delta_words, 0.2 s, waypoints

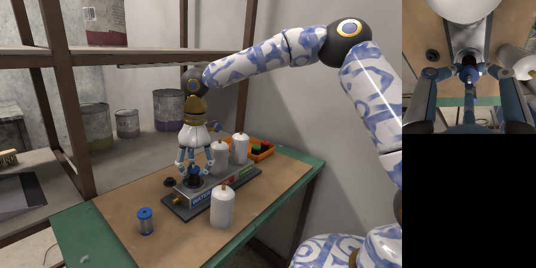R -13 340 537, -1 100 -1, 20 -1 -98, 30, tips 0 -23 146, 20 12 146, -19 11 146. Base. Camera 460, 1 38 92, 100 -3 0

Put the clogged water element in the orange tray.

R right 0 tipaway 0 close 15t500506498i492495497m509495496 B500500500
